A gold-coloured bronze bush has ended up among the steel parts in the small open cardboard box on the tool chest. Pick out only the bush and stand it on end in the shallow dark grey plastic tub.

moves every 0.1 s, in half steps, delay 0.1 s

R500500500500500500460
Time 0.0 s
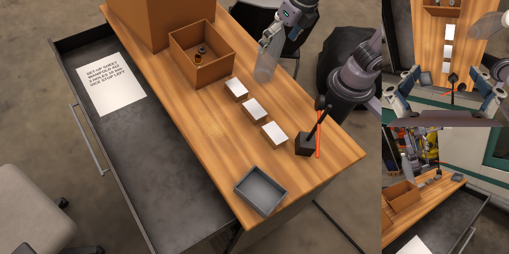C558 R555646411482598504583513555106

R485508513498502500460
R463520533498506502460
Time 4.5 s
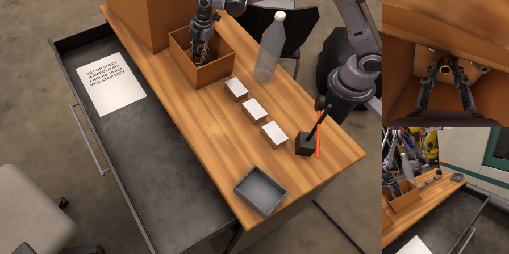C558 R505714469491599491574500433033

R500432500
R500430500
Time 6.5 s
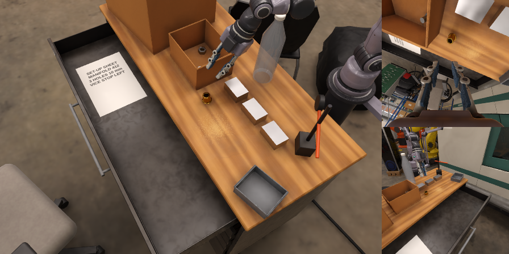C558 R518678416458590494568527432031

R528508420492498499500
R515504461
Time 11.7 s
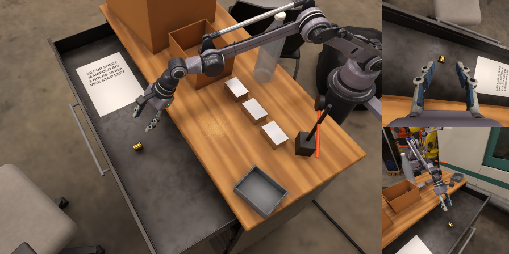C558 R457713394450584482442482579052

R463590495479534494500
R474584496490516497500
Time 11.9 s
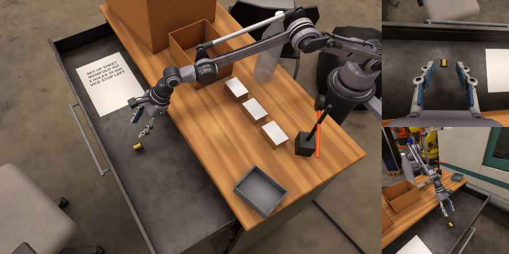C558 R452722393449584481456494590052

R484576497
R492560499
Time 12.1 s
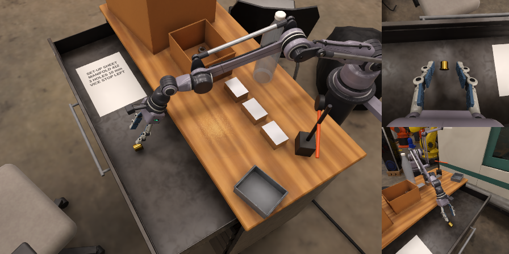C558 R450731393449584481461497592052

R496542498
R500522498
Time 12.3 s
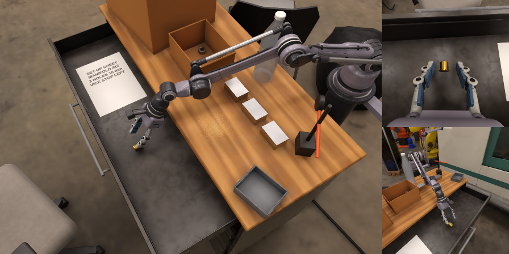C558 R449737392449584481460497592052

hold
R500500500
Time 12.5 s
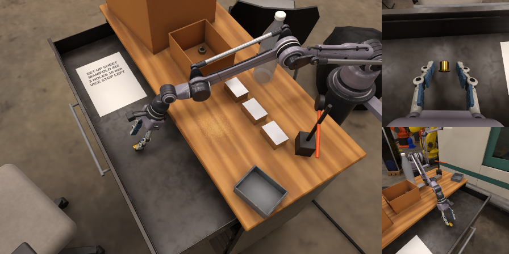C558 R449739392449584481460497592052

hold
R500504500
R496520498498498504500
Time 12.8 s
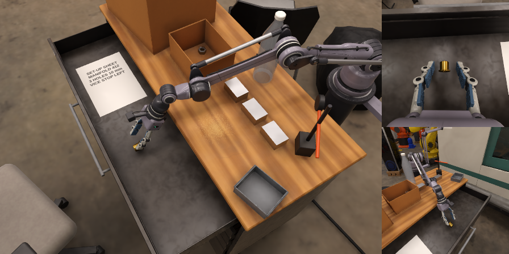C558 R449739392449584481460497592052

R492538497498498506500
R494542496498500504500
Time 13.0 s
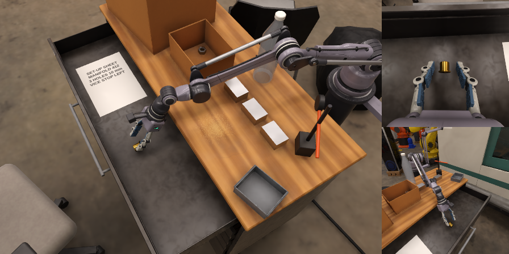C558 R448742392448583480460496591052

R498538498
R500530500
